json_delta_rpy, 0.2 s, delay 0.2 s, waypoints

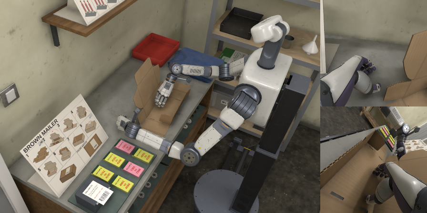R 550 -26 17, 18 4 -98, -11 99 2, 71, tips 13 3 124, 20 88 125, 4 91 125, -13 93 121, -27 91 108. L 644 227 33, 8 -76 -64, -99 -10 0, 43, tips 15 -18 125, 21 -76 126, 4 -76 125, -12 -77 122, -27 -78 109. Base. Camera -47 1267 1346, 31 -65 -69, -88 -48 5

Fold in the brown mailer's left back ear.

{"right": {"position": {"x": 0.0, "y": -3.7, "z": -21.2}, "rotation": {"roll": -1.6, "pitch": 1.2, "yaw": -1.1}, "grip": 0.76, "thumb": {"thumb_x": 1.9, "thumb_y": -1.0, "thumb_z": 0.2}, "index": {"index_x": 0.9, "index_y": 2.8, "index_z": 1.1}, "middle": {"middle_x": 0.0, "middle_y": 0.2, "middle_z": 0.0}, "ring": {"ring_x": 0.1, "ring_y": -0.3, "ring_z": 0.0}, "little": {"little_x": -0.4, "little_y": 1.5, "little_z": -1.1}}, "left": {"position": {"x": -21.3, "y": -29.8, "z": 6.5}, "rotation": {"roll": -0.1, "pitch": 0.3, "yaw": -0.1}, "grip": 0.46, "thumb": {"thumb_x": 0.1, "thumb_y": 0.5, "thumb_z": 0.0}, "index": {"index_x": 0.0, "index_y": -0.1, "index_z": 0.0}, "middle": {"middle_x": 0.0, "middle_y": -1.0, "middle_z": 0.0}, "ring": {"ring_x": 0.0, "ring_y": -0.1, "ring_z": 0.0}, "little": {"little_x": -0.5, "little_y": -2.0, "little_z": -0.5}}, "base": {"forward": 0.0, "left": 0.6, "turn_left": 0.0}}
